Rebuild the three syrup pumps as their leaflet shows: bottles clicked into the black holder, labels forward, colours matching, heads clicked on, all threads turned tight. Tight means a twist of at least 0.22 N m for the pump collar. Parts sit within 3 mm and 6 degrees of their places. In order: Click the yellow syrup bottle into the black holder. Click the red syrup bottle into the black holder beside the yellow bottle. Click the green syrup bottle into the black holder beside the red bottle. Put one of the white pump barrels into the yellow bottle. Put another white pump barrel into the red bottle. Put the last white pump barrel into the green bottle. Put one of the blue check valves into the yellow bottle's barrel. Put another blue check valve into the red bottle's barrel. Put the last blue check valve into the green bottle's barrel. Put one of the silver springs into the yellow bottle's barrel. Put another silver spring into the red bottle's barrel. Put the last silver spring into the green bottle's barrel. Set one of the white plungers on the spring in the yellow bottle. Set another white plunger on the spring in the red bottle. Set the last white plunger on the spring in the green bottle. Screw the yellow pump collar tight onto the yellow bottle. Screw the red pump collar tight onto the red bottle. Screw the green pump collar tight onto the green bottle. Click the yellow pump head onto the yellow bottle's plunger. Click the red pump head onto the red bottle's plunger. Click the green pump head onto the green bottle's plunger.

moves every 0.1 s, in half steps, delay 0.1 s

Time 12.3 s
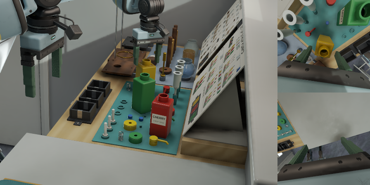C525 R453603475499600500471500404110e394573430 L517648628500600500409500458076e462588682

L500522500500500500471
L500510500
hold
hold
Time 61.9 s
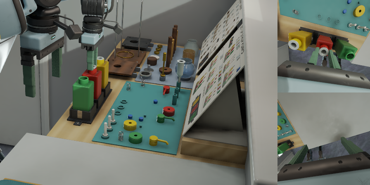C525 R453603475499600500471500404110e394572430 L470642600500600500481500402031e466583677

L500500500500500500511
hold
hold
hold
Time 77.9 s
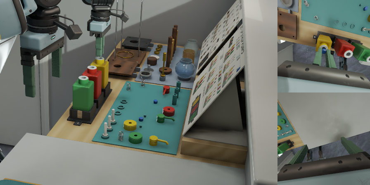C525 R453603475499600500471500404110e394572430 L474638623501600500480501402014e446587695

L500508500
L500510500
L500510500
L500508500
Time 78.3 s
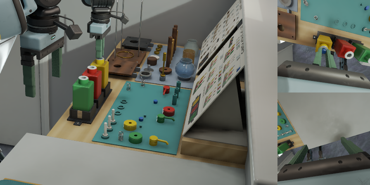C525 R453603475499600500471500404110e394572430 L474640623500600500480501402014e446587695

hold
hold
hold
L500500500500500500512
hold
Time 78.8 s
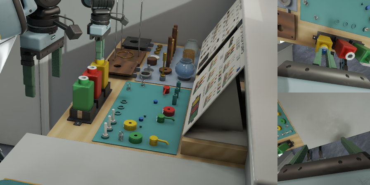C525 R453603475499600500471500404110e394572430 L474641623501600500480501402014e446587695

hold
hold
L500492500
L502480501
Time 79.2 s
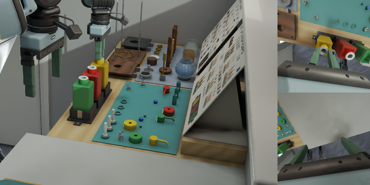C525 R453603475499600500471500404110e394572430 L474641623501600500480501402026e446587695

L511470497
L526468492
L550484485500500500504
L572512479
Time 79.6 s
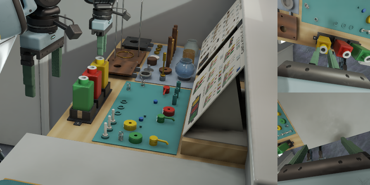C525 R453603475499600500471500404110e394572430 L477636622501600500480500402026e448586694

L586538475
L591554474e551496455
L594560473e554500450
L594562473e552504447
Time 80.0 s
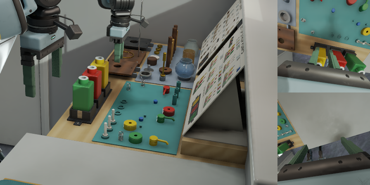C525 R453603475499600500471500404110e394572430 L497643617500600500480500402030e461584682

L594566473
L594564473
L587562476
L577560478
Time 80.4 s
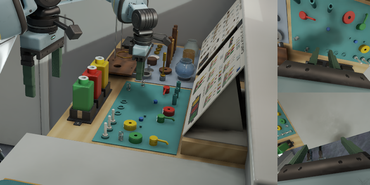C525 R453603475499600500471500404110e394572430 L514655611500600500480500402030e469587672

L558552483
L536538490
L518522497
L505510499
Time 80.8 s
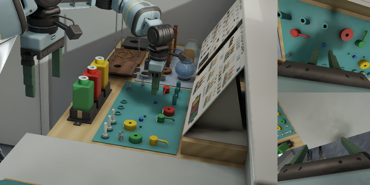C525 R453603475499600500471500404110e394572430 L528667608500600500480500402030e476593662

hold
L500500500
hold
L500506500e502496497
L500516500
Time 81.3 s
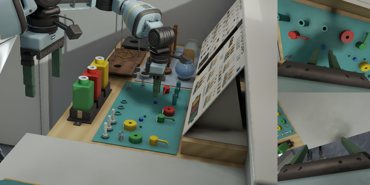C525 R453603475499600500471500404110e394572430 L528667608500600500480500402030e476593662

L500524500
L499528502
L500526500
L500520500
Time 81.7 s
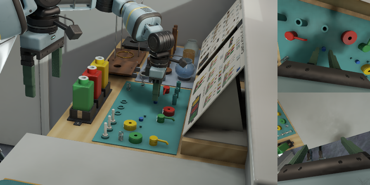C525 R453603475499600500471500404110e394572430 L528673608500600500480500402030e476595661

L500512500500500500477
hold
hold
hold
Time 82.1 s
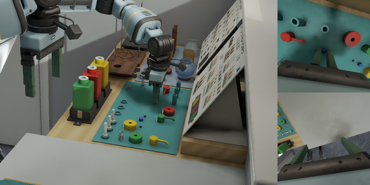C525 R453603475499600500471500404110e394572430 L528675608500600500480500402015e477596660

L500492500
L498480499
L488460497
L470442496
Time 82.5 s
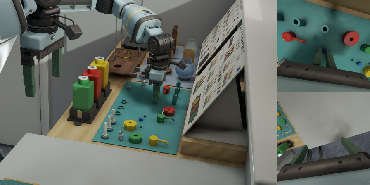C525 R453603475499600500471500404110e394572430 L527672607500600500480500402014e476594662

L448434493e482462531
L427434490
L410436488
L401440487
